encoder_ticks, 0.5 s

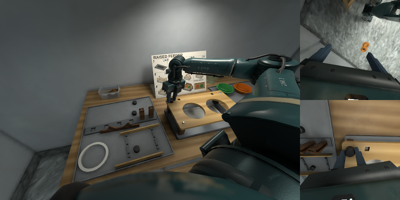R joints 90 76 -98 103 -92 82 33, 417 -406 123, 0 0 -100, -10 -100 0, 29. L joints 117 104 -87 132 105 -115 132, 242 410 278, 1 0 -100, -98 -18 -1, 110. Torso joints 402. Base. Head -34 42. Camera 99 -47 537, 62 -41 -67, -56 -83 0
3074,2910,928,3221,1004,2982,2424,29,3375,3228,1056,3551,3246,740,3548,110,402,0,0,2048,1663,2526

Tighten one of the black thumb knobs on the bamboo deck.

3061,2911,939,3223,998,2981,3148,0,3373,3230,1054,3552,3243,743,3546,110,404,0,0,2048,1663,2526
